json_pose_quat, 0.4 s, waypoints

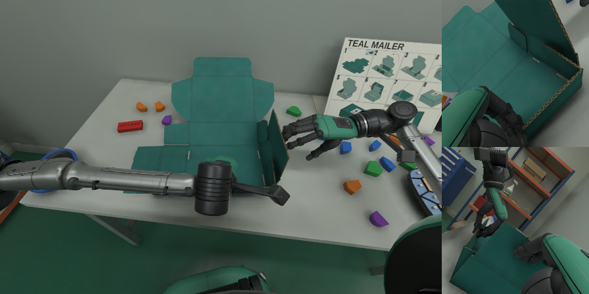R 382 -300 121, 13 52 -84, 16 83 54, 90, tips 15 -7 125, 21 97 127, 4 99 125, -13 101 122, -28 102 104. L 342 -93 69, -1 1 -100, -93 38 1, 0, tips 17 -39 123, 22 -52 125, 5 -50 124, -12 -46 120, -27 -50 110. Base. Head -13 44. Camera 133 -18 508, 61 -16 -78, -22 -97 3
{"right": {"position": [0.382, -0.300, 0.121], "rotation": [0.038, 0.096, 0.955, 0.277], "gripper": 0.090, "thumb": [0.015, -0.007, 0.125], "index": [0.021, 0.097, 0.127], "middle": [0.004, 0.099, 0.125], "ring": [-0.013, 0.101, 0.122], "little": [-0.028, 0.102, 0.104]}, "left": {"position": [0.342, -0.093, 0.069], "rotation": [0.002, 0.558, -0.830, -0.008], "gripper": 0.000, "thumb": [0.017, -0.039, 0.123], "index": [0.022, -0.052, 0.125], "middle": [0.005, -0.050, 0.124], "ring": [-0.012, -0.046, 0.120], "little": [-0.027, -0.050, 0.110]}, "base": [0.000, 0.000, 0.000], "head": [-0.225, 0.767]}

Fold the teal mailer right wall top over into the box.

{"right": {"position": [0.395, -0.257, 0.116], "rotation": [0.045, 0.089, 0.929, 0.355], "gripper": 0.045, "thumb": [0.016, 0.027, 0.126], "index": [0.020, 0.084, 0.129], "middle": [0.004, 0.088, 0.125], "ring": [-0.013, 0.096, 0.122], "little": [-0.028, 0.097, 0.106]}, "left": {"position": [0.359, -0.097, 0.062], "rotation": [0.099, 0.553, -0.821, -0.104], "thumb": [0.019, -0.074, 0.102], "index": [0.019, -0.032, 0.115], "middle": [0.005, -0.042, 0.119], "ring": [-0.012, -0.044, 0.119]}}
